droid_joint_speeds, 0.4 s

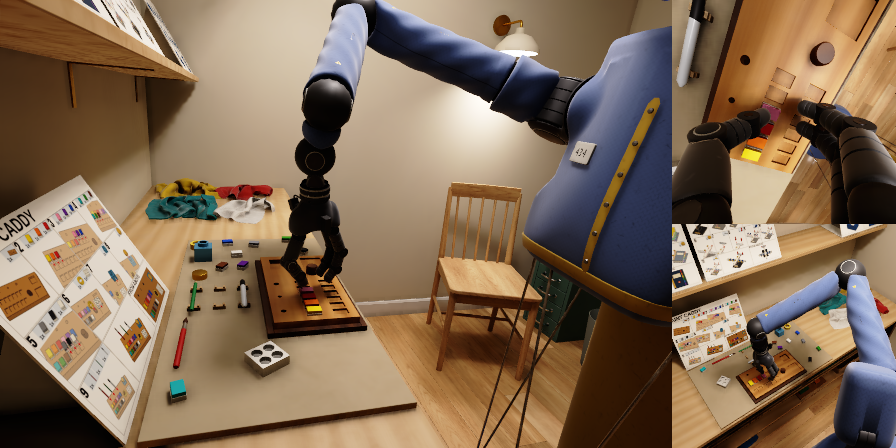R joints 114 23 -126 114 -66 12 -34, 661 -123 880, -6 -14 -99, -87 -48 12, 34, tips 0 -29 176, 15 26 178, -15 28 178. Torso joints 658. Base. Camera 740 645 1237, -15 -94 -30, -99 13 8

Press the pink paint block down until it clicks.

[-0.05, 0.01, -0.02, 0.01, 0.02, -0.06, 0.01, 0.78, 0.000, 0.000, 0.000, 0.000, 0.000, 0.000, 0.000, -0.002, 0.001, 0.000, 0.000, 0.000, 0.000]
